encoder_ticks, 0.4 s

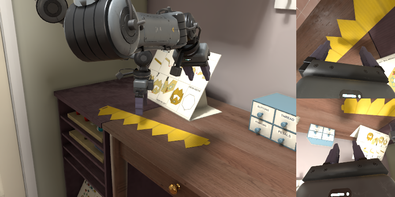R joints -12 18 -23 108 -2 -50 4, 451 -140 264, 62 18 -77, -43 89 -14, 42. L joints 12 1 -19 53 -10 -64 -19, 438 142 67, 0 0 -100, 73 68 0, 94. Torso joints 692. Base. Camera -244 -759 521, 58 73 -35, 79 -62 1
1908,2247,1781,3275,2028,1477,2097,42,2190,2055,1835,2648,1929,1318,1829,94,692,0,0,2048

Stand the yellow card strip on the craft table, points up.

1860,2315,1691,3250,2184,1704,1938,42,2222,2101,1760,2631,1792,1348,1676,94,692,0,0,2048
